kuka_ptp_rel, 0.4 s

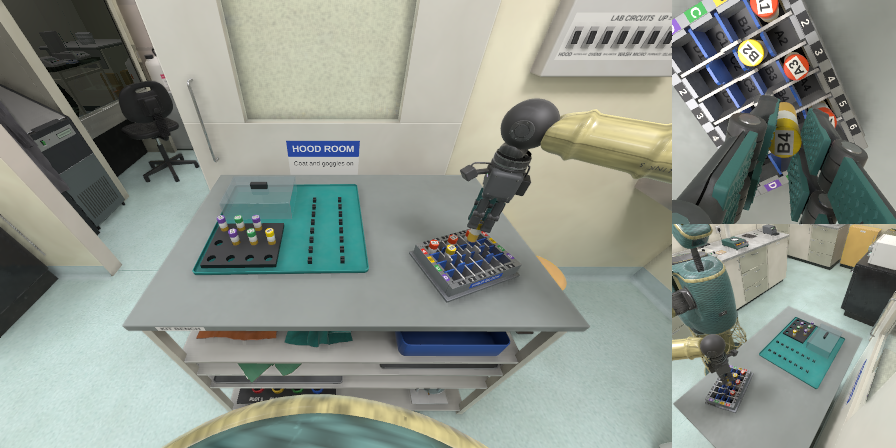R joints 116 55 74 114 105 89 -19, 663 -245 148, 0 0 -100, 97 -25 0, 19. Torso joints 559. Head 11 42. Camera 133 15 554, 73 14 -66, 19 -98 0

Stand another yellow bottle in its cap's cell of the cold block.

PTP_REL {A1 -0.87, A2 0.18, A3 -0.79, A4 0.58, A5 -1.09, A6 -1.26, A7 0.24}
GRIP(16.8)
